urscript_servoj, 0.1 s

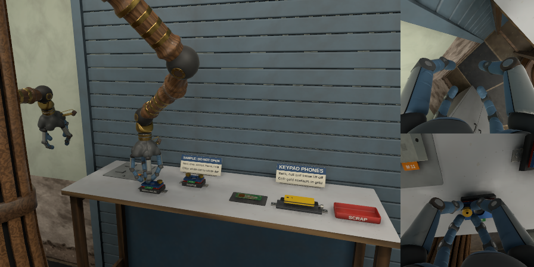R joints 22 51 -120 80 51 -60 -162, 500 4 53, 0 0 -100, -48 -88 0, 33, tips 0 -26 179, 25 0 178, 0 26 178, -26 0 179. L joints -9 -33 32 118 2 -66 98, 349 534 169, 30 33 -89, 43 -88 -19, 80, tips 0 50 179, 50 0 179, 0 -49 179, -50 0 178. Torso joints 705. Base. Camera -328 -1056 571, 73 65 -23, 66 -75 0
servoj([0.3789, 0.8885, -2.0961, 1.3881, 0.8835, -1.0494, -2.8218]) # right
rq_move(212) # right
set_thumb([0.000, -0.026, 0.179]) # right
set_index([0.025, 0.000, 0.178]) # right
set_middle([0.000, 0.026, 0.178]) # right
set_ring([-0.026, 0.000, 0.179]) # right
servoj([-0.1598, -0.5726, 0.5520, 2.0580, 0.0420, -1.1520, 1.7151]) # left
rq_move(151) # left
set_thumb([0.000, 0.050, 0.179]) # left
set_index([0.050, 0.000, 0.179]) # left
set_middle([0.000, -0.049, 0.179]) # left
set_ring([-0.050, 0.000, 0.178]) # left
set_torso([0.705])
set_base([0.000, 0.000, 0.0000])

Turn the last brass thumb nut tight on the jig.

servoj([0.3794, 0.8872, -2.0939, 1.3867, 0.8848, -1.0498, -2.8201]) # right
rq_move(215) # right
set_thumb([0.000, -0.024, 0.179]) # right
set_index([0.023, -0.001, 0.178]) # right
set_middle([0.000, 0.024, 0.178]) # right
set_ring([-0.023, 0.000, 0.179]) # right
rq_move(150) # left
set_index([0.051, 0.000, 0.179]) # left
set_middle([0.000, -0.050, 0.179]) # left
set_ring([-0.049, 0.000, 0.179]) # left
set_base([0.000, 0.000, 0.0001])
